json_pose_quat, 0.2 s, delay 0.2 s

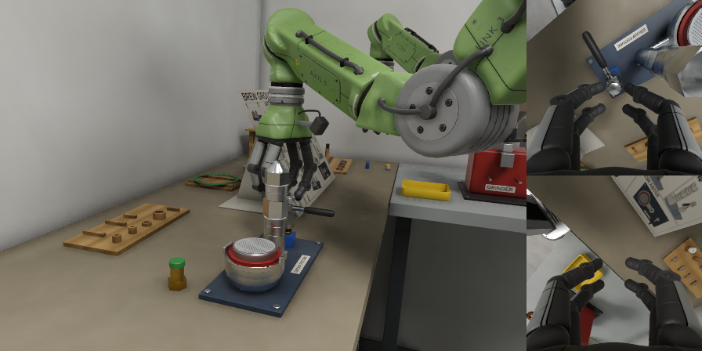R 404 -424 170, 0 0 -100, 90 -43 0, 31, tips 18 -23 146, 18 24 147, -18 24 147, -18 -24 147. L 365 103 101, 0 0 -100, 28 96 0, 27, tips 19 21 146, 18 -21 147, -18 -21 147, -18 21 146. Base. Camera -9 682 287, 57 -79 -22, -81 -59 3
{"right": {"position": [0.404, -0.424, 0.170], "rotation": [0.000, 0.846, 0.533, 0.001], "gripper": 0.031, "thumb": [0.018, -0.023, 0.146], "index": [0.018, 0.024, 0.147], "middle": [-0.018, 0.024, 0.147], "ring": [-0.018, -0.024, 0.147]}, "left": {"position": [0.365, 0.103, 0.101], "rotation": [0.000, 0.141, 0.990, 0.003], "gripper": 0.027, "thumb": [0.019, 0.021, 0.146], "index": [0.018, -0.021, 0.147], "middle": [-0.018, -0.021, 0.147], "ring": [-0.018, 0.021, 0.146]}, "base": [0.000, 0.000, 0.000]}

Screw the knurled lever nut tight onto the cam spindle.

{"right": {"thumb": [0.018, -0.024, 0.146], "middle": [-0.018, 0.023, 0.147]}, "left": {"position": [0.365, 0.103, 0.100], "rotation": [-0.001, 0.142, 0.990, 0.002], "gripper": 0.016, "thumb": [0.019, 0.016, 0.146], "index": [0.018, -0.016, 0.147], "middle": [-0.018, -0.016, 0.147], "ring": [-0.018, 0.017, 0.146]}}
